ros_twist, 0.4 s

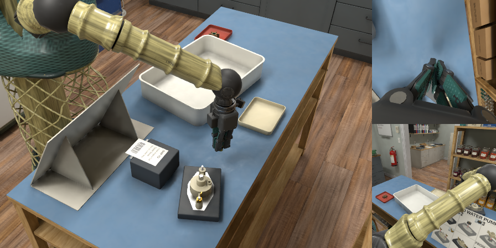R 781 -566 96, 0 0 -100, 55 -83 0, 3. Base. Camera 799 -1484 989, -11 74 -67, 99 14 0

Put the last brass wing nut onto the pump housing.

twist: {linear: {x: -0.059, y: -0.098, z: 0.069}, angular: {x: 0.00, y: 0.01, z: 1.56}}
gripper: {position: 0.000}
cmd_vel: {linear: {x: 0.000, y: 0.000}, angular: {z: 0.000}}
